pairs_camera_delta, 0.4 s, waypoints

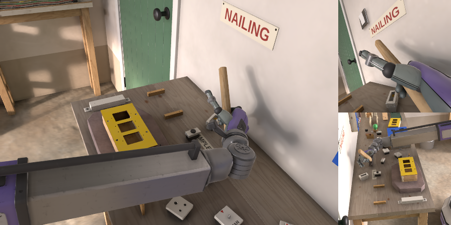R 151 6 834, -42 -13 90, 74 -61 26, 0, tips 114 32 66, 21 28 78, 5 27 83, -12 71 118, -29 50 100. Base. Camera 601, 3 -79 -62

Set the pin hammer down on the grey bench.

position x=-4 y=+6 z=-21 rotation rx=-4.4 ry=-2.9 rz=+11.4 thumb thumb_x=+3 thumb_y=-16 thumb_z=-6 index index_x=-2 index_y=+1 index_z=+4 middle middle_x=+0 middle_y=+3 middle_z=+7 ring ring_x=-1 ring_y=+2 ring_z=+2 little little_x=-1 little_y=+4 little_z=+2
